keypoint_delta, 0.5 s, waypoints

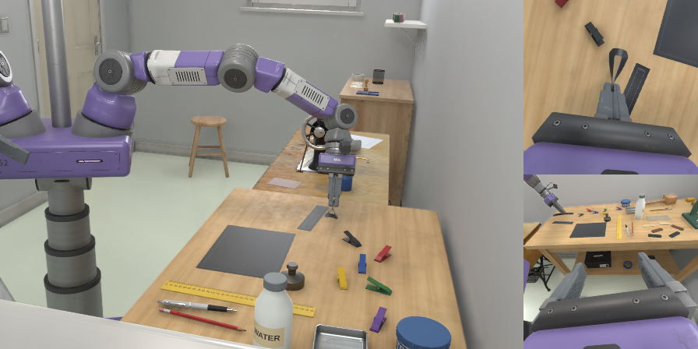R -508 331 1023, 90 40 -16, -13 -10 -99, 94. L 207 491 1270, -6 90 -42, -99 0 15, 3. Camera 1389, 1 32 95, 100 -4 0

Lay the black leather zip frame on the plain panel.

R499500499 L348495367490499504498500500
